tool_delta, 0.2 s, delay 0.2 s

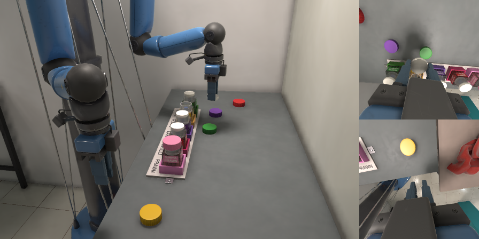R -183 399 512, 0 100 0, -16 0 -99, 17. L 115 397 985, 0 100 0, -26 1 -97, 43. Base. Camera 541, -1 45 89, 100 2 0

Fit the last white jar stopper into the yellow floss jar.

R500500500 L416505503499499491487 B500500500
